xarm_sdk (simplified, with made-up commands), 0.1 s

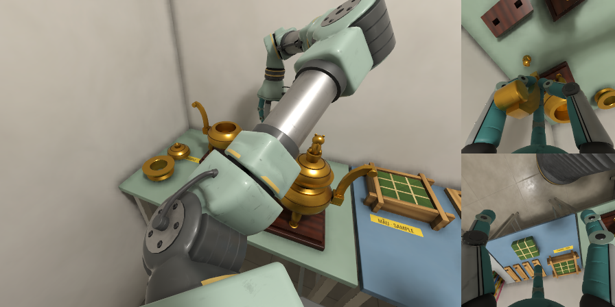R 452 -33 287, 0 0 -100, 0 100 0, 142, tips 0 -82 147, 71 41 147, -71 41 147. L 346 624 203, -3 -4 -100, -65 -76 5, 5, tips 0 8 145, 11 -6 146, -10 -4 146. Base. Head 74 37. Camera 51 86 519, 22 77 -60, 96 -28 0
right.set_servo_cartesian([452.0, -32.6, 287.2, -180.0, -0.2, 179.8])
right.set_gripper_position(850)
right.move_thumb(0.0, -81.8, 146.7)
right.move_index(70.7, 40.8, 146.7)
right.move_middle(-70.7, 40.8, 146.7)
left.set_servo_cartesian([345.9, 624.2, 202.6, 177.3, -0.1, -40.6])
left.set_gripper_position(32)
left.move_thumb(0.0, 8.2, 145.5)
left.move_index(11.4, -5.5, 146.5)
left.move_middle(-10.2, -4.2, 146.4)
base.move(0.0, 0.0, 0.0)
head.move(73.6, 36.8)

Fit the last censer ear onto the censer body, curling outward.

right.set_servo_cartesian([451.5, -32.5, 287.4, -180.0, -0.1, 179.8])
left.set_servo_cartesian([290.8, 651.4, 214.9, 177.2, 0.1, -40.7])
left.set_gripper_position(0)
left.move_thumb(0.0, -2.3, 139.8)
left.move_index(-6.5, 1.5, 136.5)
left.move_middle(7.5, 2.8, 136.5)
base.move(-0.1, 0.0, 0.0)
